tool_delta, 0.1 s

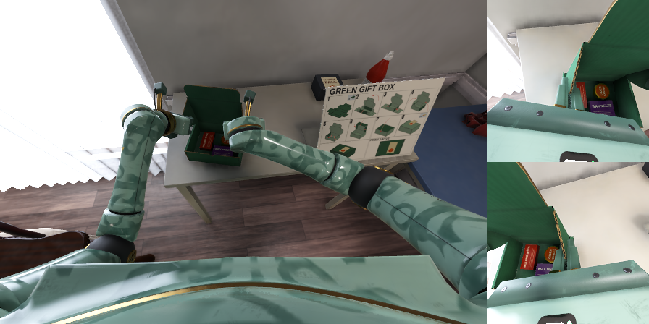R -1 462 407, -3 67 74, 100 -4 8, 2. L -185 462 429, 21 68 70, 95 4 -32, 2. Base. Camera 584, 0 87 50, 100 0 0

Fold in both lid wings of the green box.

R496491501488503513498 L496506501511505487502 B500500500
